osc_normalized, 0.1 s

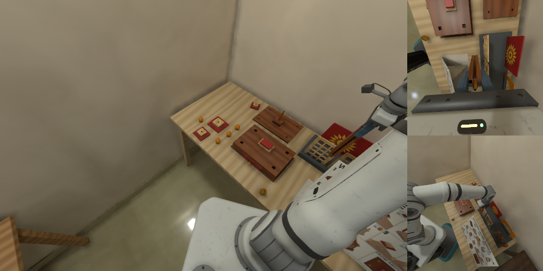R 497 -303 347, 0 0 -100, 84 -54 0, 26. Base. Camera -5 169 819, 57 15 -81, 26 -97 0

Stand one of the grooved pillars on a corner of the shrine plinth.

[0.039, 0.142, -0.080, 0.000, 0.000, 0.000, 1.00, 0.000, 0.000, 0.000]
